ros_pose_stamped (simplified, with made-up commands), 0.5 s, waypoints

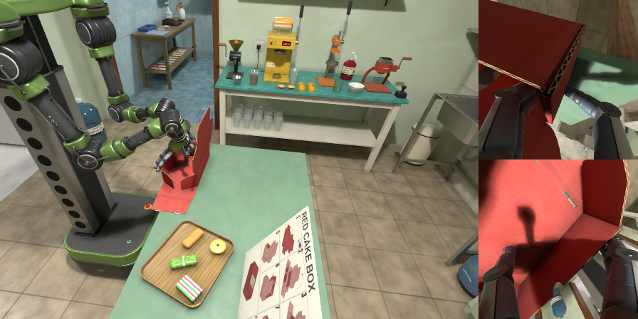R 463 -78 822, -31 -15 -94, -63 -70 33, 126, tips 0 -77 145, 12 75 146, -12 74 147. L 522 70 817, 53 -31 -79, 3 94 -35, 16, tips 0 16 142, 12 -17 144, -12 -17 146. Base. Camera 831 -905 1534, -7 79 -61, 99 12 4
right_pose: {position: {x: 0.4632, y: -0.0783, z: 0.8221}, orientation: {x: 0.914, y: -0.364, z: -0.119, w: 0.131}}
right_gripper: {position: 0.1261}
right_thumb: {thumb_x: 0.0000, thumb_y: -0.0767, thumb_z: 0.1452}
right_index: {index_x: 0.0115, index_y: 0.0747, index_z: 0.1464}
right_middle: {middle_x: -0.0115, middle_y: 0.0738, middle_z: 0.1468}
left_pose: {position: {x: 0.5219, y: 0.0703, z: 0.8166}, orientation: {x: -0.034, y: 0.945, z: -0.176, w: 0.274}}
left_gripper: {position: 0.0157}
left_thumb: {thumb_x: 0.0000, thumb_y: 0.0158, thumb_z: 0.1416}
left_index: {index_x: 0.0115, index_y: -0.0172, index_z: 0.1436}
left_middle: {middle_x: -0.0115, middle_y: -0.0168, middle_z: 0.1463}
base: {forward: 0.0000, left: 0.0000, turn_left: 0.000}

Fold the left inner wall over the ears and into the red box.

right_pose: {position: {x: 0.4601, y: -0.0812, z: 0.8103}, orientation: {x: 0.907, y: -0.365, z: -0.133, w: 0.161}}
right_gripper: {position: 0.1185}
right_thumb: {thumb_x: 0.0000, thumb_y: -0.0712, thumb_z: 0.1473}
right_index: {index_x: 0.0115, index_y: 0.0744, index_z: 0.1465}
right_middle: {middle_x: -0.0115, middle_y: 0.0737, middle_z: 0.1469}
left_pose: {position: {x: 0.5245, y: 0.0720, z: 0.8195}, orientation: {x: -0.050, y: 0.938, z: -0.210, w: 0.272}}
left_gripper: {position: 0.0000}
left_thumb: {thumb_x: 0.0000, thumb_y: -0.0069, thumb_z: 0.1304}
left_index: {index_x: 0.0115, index_y: 0.0003, index_z: 0.1372}
left_middle: {middle_x: -0.0115, middle_y: 0.0155, middle_z: 0.1311}
base: {forward: 0.0000, left: -0.0001, turn_left: 0.000}
